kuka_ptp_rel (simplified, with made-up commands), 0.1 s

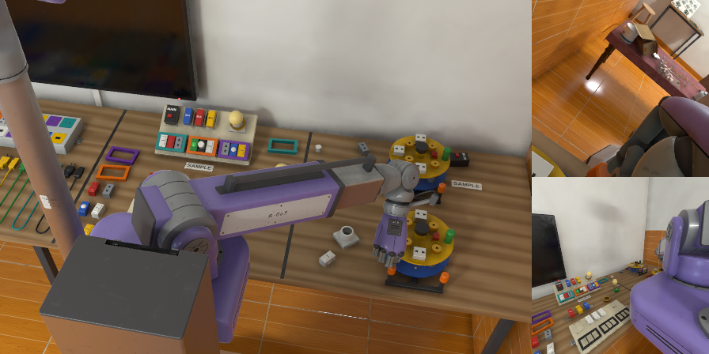R joints 51 74 106 -28 -99 132, 293 -451 98, 0 0 -100, -100 3 0, 0, tips 21 45 80, 18 50 119, 6 37 87, -9 31 78, -20 32 71. Torso joints 702. Base. Camera -623 -305 1312, 68 13 -72, 19 -98 0

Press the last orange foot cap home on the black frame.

PTP_REL {A1 -0.01, A2 -0.25, A3 0.5, A4 0.02, A5 0.21, A6 0.13}
